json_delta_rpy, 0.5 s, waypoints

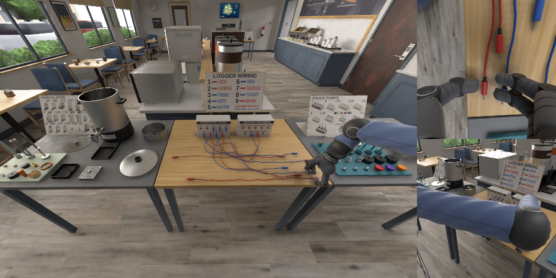R 638 -596 15, 11 -3 -99, 99 0 11, 24, tips 0 -23 158, 15 23 160, -15 23 160. Base. Camera 140 -9 713, 77 1 -64, 0 -100 -1

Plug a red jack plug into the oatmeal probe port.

{"arm": {"position": {"x": -0.1, "y": 0.2, "z": -10.4}, "rotation": {"roll": 0.0, "pitch": -0.4, "yaw": -0.1}, "grip": 0.09, "thumb": {"thumb_x": 0.0, "thumb_y": 4.7, "thumb_z": 0.2}, "index": {"index_x": 0.0, "index_y": -6.0, "index_z": -0.1}, "middle": {"middle_x": 0.0, "middle_y": -6.0, "middle_z": -0.1}}}
